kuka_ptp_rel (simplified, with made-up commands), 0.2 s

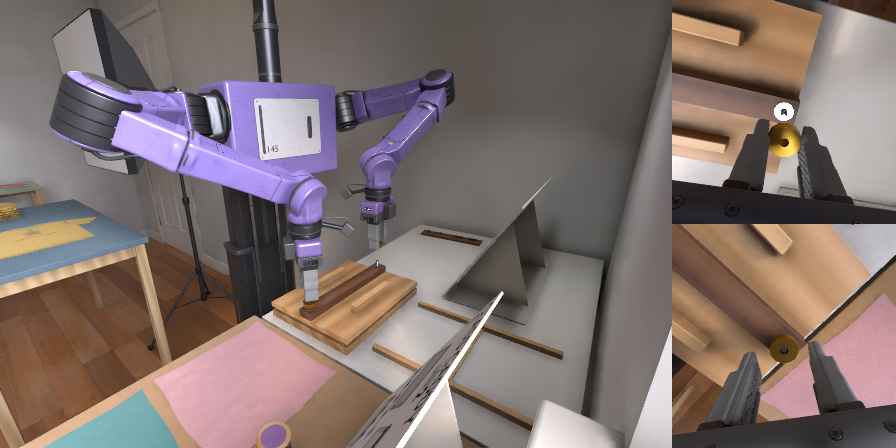R joints 96 45 56 124 -83 -75 -139, 366 -145 886, 0 0 -100, 88 -47 0, 46. L joints 108 36 48 131 -81 -67 122, 330 118 905, 0 0 -100, -19 98 0, 29. Torso joints 827. Base. Camera 873 -507 1239, -71 63 -32, 67 74 -3

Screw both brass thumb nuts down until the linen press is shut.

R: PTP_REL {A1 -0.53, A2 -0.21, A3 -0.23, A4 -0.48, A5 -0.65, A6 0.50, A7 -0.18}
L: PTP_REL {A1 -0.62, A2 -0.39, A3 -0.24, A4 -0.51, A5 -0.71, A6 0.42, A7 0.06}
L: GRIP(1.2)
